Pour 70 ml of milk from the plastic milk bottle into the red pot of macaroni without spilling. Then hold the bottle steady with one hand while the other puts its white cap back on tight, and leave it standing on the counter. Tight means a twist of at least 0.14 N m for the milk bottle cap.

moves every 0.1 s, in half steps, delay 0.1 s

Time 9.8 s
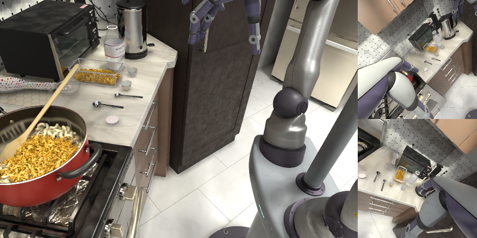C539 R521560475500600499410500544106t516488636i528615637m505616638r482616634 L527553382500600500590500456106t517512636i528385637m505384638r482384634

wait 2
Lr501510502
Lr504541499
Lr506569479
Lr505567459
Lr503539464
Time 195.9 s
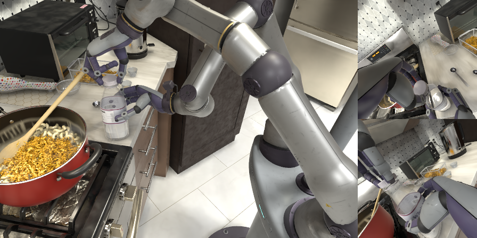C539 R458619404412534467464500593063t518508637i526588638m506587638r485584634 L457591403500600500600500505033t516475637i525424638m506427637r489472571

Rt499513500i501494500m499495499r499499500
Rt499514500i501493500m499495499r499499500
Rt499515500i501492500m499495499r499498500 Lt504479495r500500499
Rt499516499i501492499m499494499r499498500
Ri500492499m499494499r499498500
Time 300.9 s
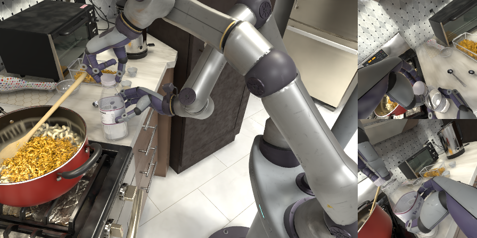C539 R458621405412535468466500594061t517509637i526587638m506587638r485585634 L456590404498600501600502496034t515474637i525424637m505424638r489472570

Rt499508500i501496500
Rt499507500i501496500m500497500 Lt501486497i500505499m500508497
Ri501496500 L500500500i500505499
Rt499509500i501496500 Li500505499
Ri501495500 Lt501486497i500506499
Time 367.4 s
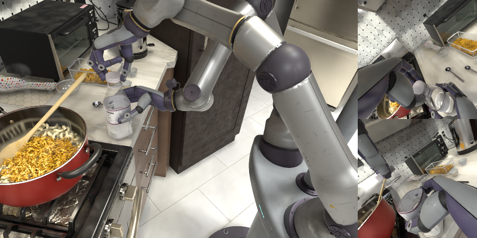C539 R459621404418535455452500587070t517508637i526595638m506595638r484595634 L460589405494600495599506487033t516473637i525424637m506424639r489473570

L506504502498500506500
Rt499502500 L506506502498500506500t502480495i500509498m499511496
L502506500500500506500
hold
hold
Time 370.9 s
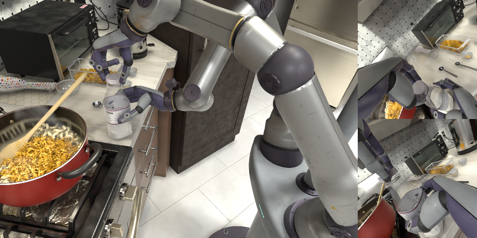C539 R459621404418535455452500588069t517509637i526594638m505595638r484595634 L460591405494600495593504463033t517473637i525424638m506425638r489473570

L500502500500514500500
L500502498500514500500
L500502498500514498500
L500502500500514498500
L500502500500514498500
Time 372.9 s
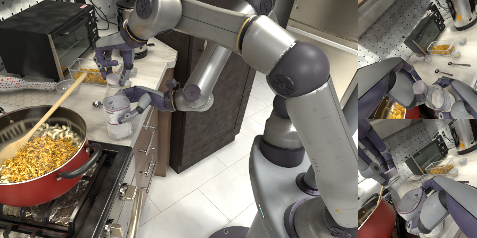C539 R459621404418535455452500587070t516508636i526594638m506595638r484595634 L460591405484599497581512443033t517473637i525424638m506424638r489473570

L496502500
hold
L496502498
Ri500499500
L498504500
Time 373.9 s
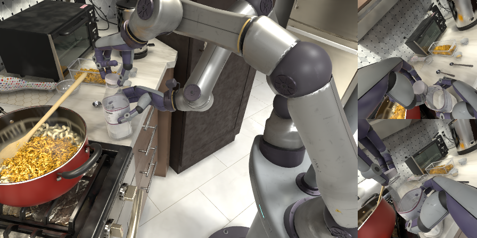C539 R459621404418535455452500587070t517509637i526595638m506595638r484595634 L460591405483598497581512443032t517473637i525424638m505425638r489473570

hold
L500504500500496500500t500472492i500514496m499514495
Ri500499501 L500502500502490500500
Rm500499499 L500502502502484500500
Rt499501500 L500502502502482500500
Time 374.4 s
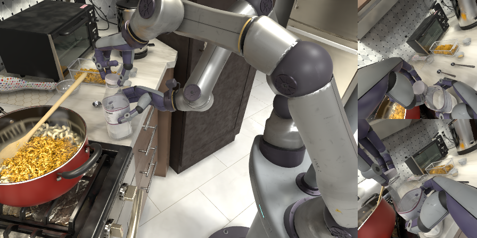C539 R459621404418535455452500588070t517509637i526595639m506595639r484595634 L460591405483599497585513449033t515473637i525424637m506424638r489473570

Ri500499500 L500502502502482500500
Ri500502500r500499500 L498502500502482500500t504472491i500513496m499515495
Rt500505500i500500499m500498500r500496500 L498502500502482500500
Rt501509500i500497500m500497500 L500502500504480500500
Rt501512500i500495500m500495500r500499500 L500502502504480500500
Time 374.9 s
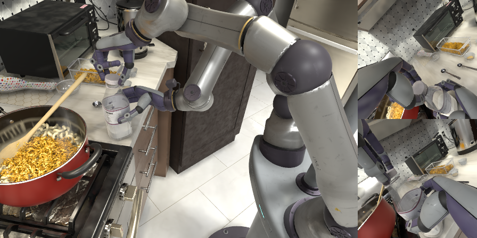C539 R459621404418535455451500587068t517510637i526595638m505595638r484594634 L460591405484599496593514465032t514473637i525424637m506424639r489473570

Rt500509499i500497500m500497499r500499500 L498502500502482500500
Rt500506500i500498500 L498502500502482500500t505473492i500513496m499515494
Rt500504500i500499500 L500502500502482500500
Rt500502500i500501500m500498500r500500499 L500502500502482500500
Rt500501500 L498502500502482498500
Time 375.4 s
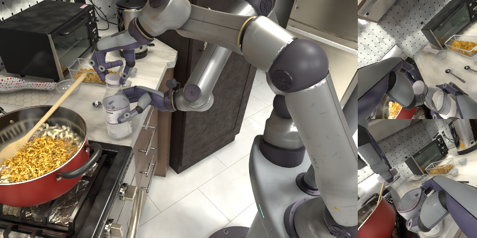C539 R459621404418535454451500587067t517511637i526594638m505594638r484594634 L459591405485599496597514482033t516473637i525424637m506424638r489473570

L498500502502482498500
Rt500501500i500501500 L500500502502480500500
Rt501500500m500499500 L500502500502480500500
L498502500502482500500
L498502500502482500500
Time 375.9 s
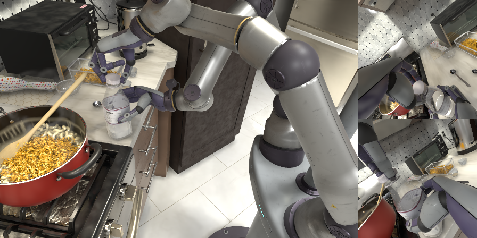C539 R459621404418535455452500587069t517510637i527595638m505595638r484594633 L459591405487599495599513499033t516473637i525424637m505424638r489473570

Rt499500500 L500502500502482500500
L500502500502482500500
Rt500501500m500498500 L498502500502482500500
Rt501503500i500499500m500497500 L498502502500486500500
Rt501505500i500498500 L500502500500492500500
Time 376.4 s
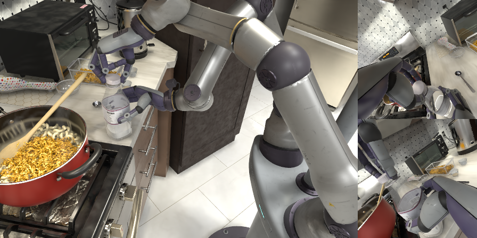C539 R458621404418535454451500587069t517509637i527595638m506595638r484595633 L459591405487599495598513515032t515473637i525424637m505424638r489473570

R500500500 L500500500500502500500t506472492i500513497m499515495
hold
hold
Rm500497499
hold
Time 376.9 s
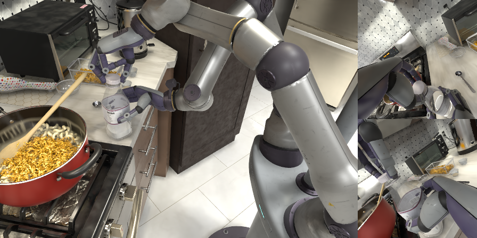C539 R458621404418535454451500587068t517510637i526595638m505595638r484595633 L459591405487599495598513514033t516473637i525424637m506424638r489473570

Rt500502500i500499500 L500500500500502500500
Ri500501500m500498500 L500502498500508498500
Rt500501500 L500502498500514498500
L502502500500516498500
Rt500501500 L502502500500516498500
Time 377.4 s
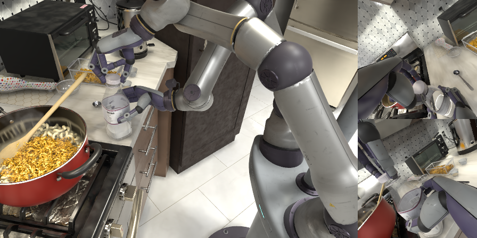C539 R458621404418535454451500587069t517510637i527596638m506595638r484595633 L459591405488599496599512505032t518473637i525424637m506425638r489473570

L502502500500516498500
Rt500501500 L500502500500518498500
L500502500500518498500
L502502500500512498500t499472492i500515496m499514495
L502502500500500500500
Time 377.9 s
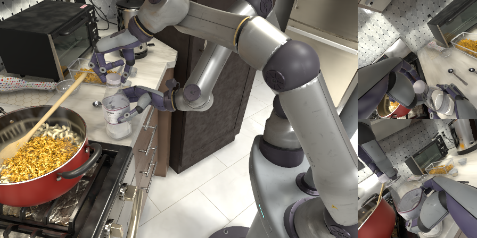C539 R459621404418535455452500588069t517510637i527596638m506595638r484595633 L460591405489599497599511490032t521473637i525423637m506425638r489473570

L500502500502490500500
L500502502t497472491i500515496m499513495
hold
hold
hold
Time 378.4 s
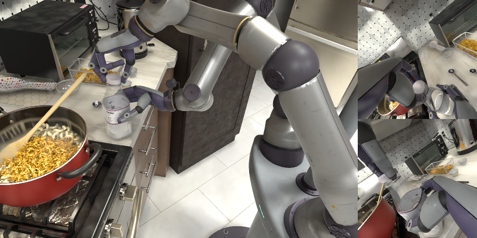C539 R459621404418535455452500588069t517509637i527596638m506595638r484595633 L460591405489599497599511495032t518473637i525424637m506425638r489473570

hold
L500502500500498500500
L500502500500494498500
Rt500502500 L500500500500490498500
L498502500500488498500
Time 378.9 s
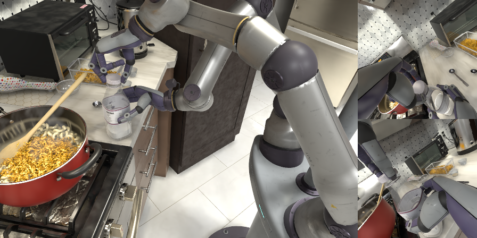C539 R458621404418535455452500588069t517509637i527596638m505595638r484595633 L460591405490599496599510499032t517473637i525424637m505424638r489473570

L498502500500488498500
L498500500500490498500
L498502500500492500500
L498502500500492500500i500514496m499515494
L500500500500494498500
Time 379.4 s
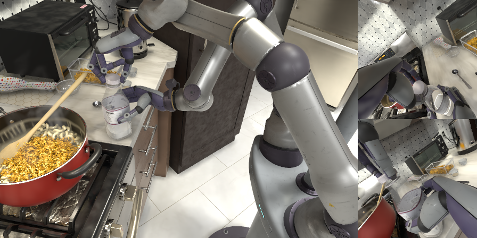C539 R458621404418535455451500587069t517509637i527596638m506595638r484595633 L459591405490599496599510508032t515473637i525424637m505424638r489473570

L500502500500500498500
L500502500500504498500
L500500498500506498500
L500502500500508498500
L500502500500510498500t504472492i500513497m499515495
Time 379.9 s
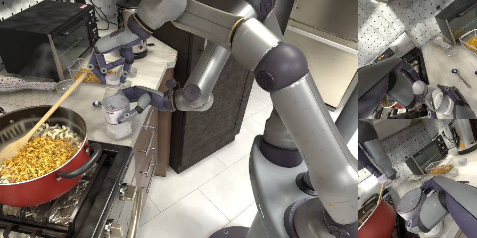C539 R459621404418535455452500587069t517509637i527596638m505595638r484594633 L459591405492600496600509504032t515473637i525424637m505424638r489473570

L500502500500510498500i500513496m499515495
L500500498500508498500
hold
L500502500500500498500
L500502500502496498500
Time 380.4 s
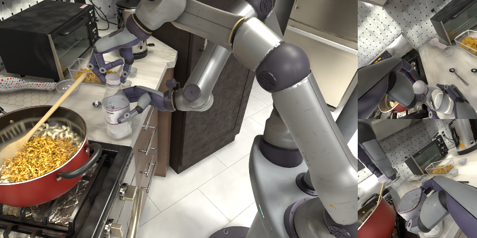C539 R459621404418535455452500588069t517509637i527596638m505595638r484594633 L459591405492600496600508499032t518474637i525424637m506425638r489473570

L500502500502492498500t500472491i500513497m499514495
L498502500500492498500
L500502500500492498500
L500502500500490498500
L500502500500490498500
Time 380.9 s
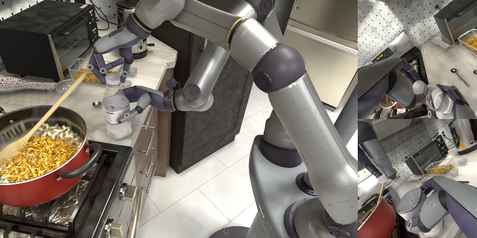C539 R458621404418535455452500587069t517509637i527596638m506595638r484594633 L459591405494600496600507507033t516473637i525424637m505425638r489473570

hold
L500502500500500498500
L500502500500504498500
L500502500500508498500t504472491i500513496m499514495
L500502498500508498500
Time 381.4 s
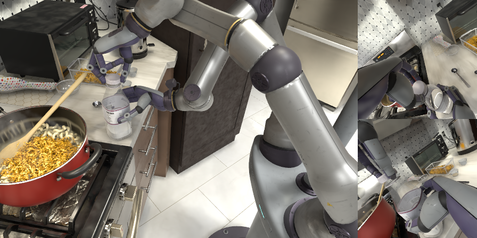C539 R459621404418535454451500587069t517509637i527596638m505595638r484594633 L459591405494600496600506505033t516473637i525424637m505425638r489473570

L500502498500508496500
L500502500500508498500
L500500500500508498500
hold
L500502500502498500500
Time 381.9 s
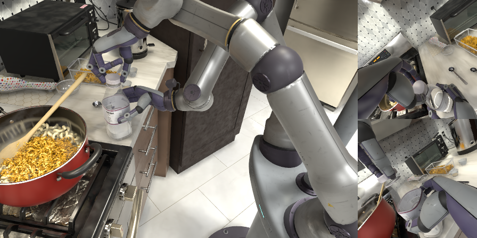C539 R458621404418535455452500587069t517509637i527596638m506594638r484594633 L459591405496600496600504499032t518473637i525424637m506425638r489473570

L500502500502492500500
L500500500500492500500
L500502502500494500500
hold
L500500500
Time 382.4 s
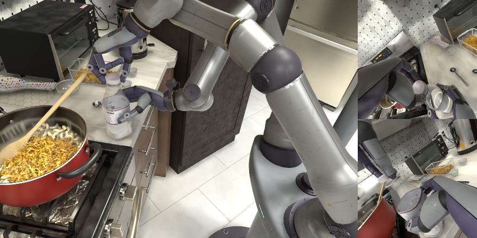C539 R458621404418535455452500587069t517509637i527596638m506595638r484594633 L459591405495600496600505504032t517473637i525424637m506425638r489473570

hold
hold
L500502500
hold
hold
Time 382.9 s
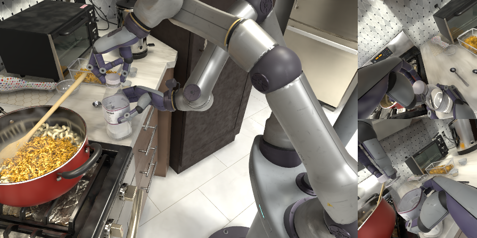C539 R458621404418535454451500587069t517509637i527596638m505595638r484594633 L459591405495600496600505504032t517473637i525424637m506425638r489473570

L500502500500500498500
L500502500500502498500
L500502498500506498500
L500502498500508498500
L498502500500506498500
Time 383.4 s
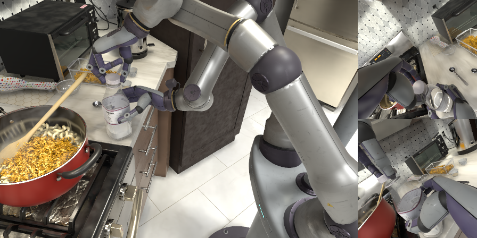C539 R459621404418535455451500587069t517509637i527596638m506595638r484594633 L459591405496600496600504501032t517473637i525424637m505425638r489473570

L498502500502504498500
L500502500502504498500t500472491i500513497m499514495
L500502500500500498500
L500502500500496498500
L500502500502494498500
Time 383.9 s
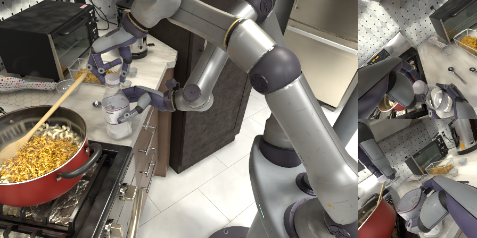C539 R458621404418535455452500588069t517509637i527596638m505594638r484594633 L459591405497600496600503500033t517473637i525424637m506425638r489473570

L500502500502492498500
L500502502500492498500
L500502502500492498500
L500502500500492498500
L500502500500494498500
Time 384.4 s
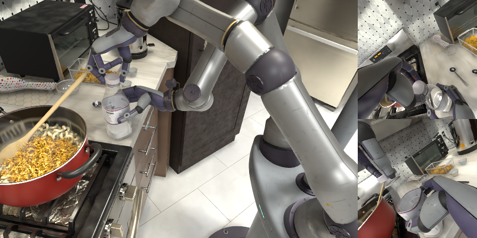C539 R458621404418535455452500587069t517509637i527596638m506595638r484594633 L459591405498600497600502507032t515473637i525424637m506424638r489473570

L500504500500500498500
L500502498502504498500
L500502498502506498500
L500502500500508498500
L500502500500510498500
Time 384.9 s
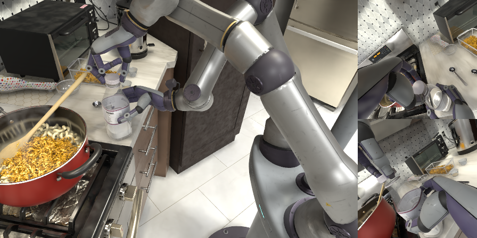C539 R459621404418535455452500587069t517509637i527596638m506594638r484594633 L459591405499600497600501503033t516473637i525424637m505424638r489473570

L500502500500510498500
L500502500500508498500
hold
L498502498500498498500
L500502500500496498500
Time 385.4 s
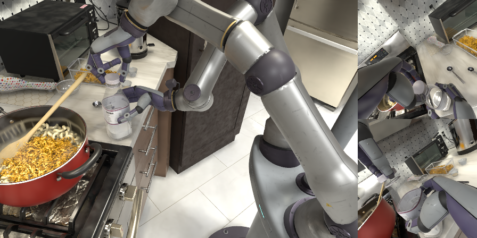C539 R459621404418535455452500588069t517509637i527596638m505594638r484594633 L459591405500600497600500499033t517473637i525424637m506425638r489473570

L500502500500494498500
L500502500500492498500
L500502500500492498500
L500502500500492498500
L500502500500492498500t503472492i500513497m499515495
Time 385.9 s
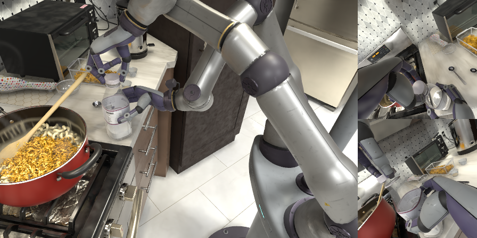C539 R458621404418535455452500587069t517509637i527596638m505594638r484594633 L459591405501600497600499506033t515473637i525424637m506424638r489473570

L500502500500494498500
L500502500500500498500
L500502500500504500500
L500502500500506500500
L500502500500506500500
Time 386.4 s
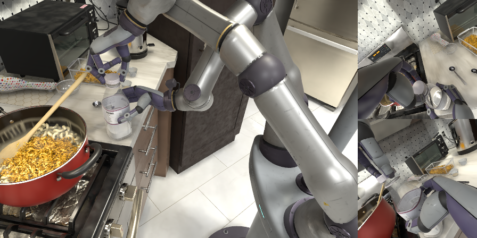C539 R459621404418535454451500587069t517509637i527596638m505594638r484594633 L459591405501600497600499505033t516473637i525424637m505425638r489473570

L500502500500504498500
hold
L500500500
hold
hold
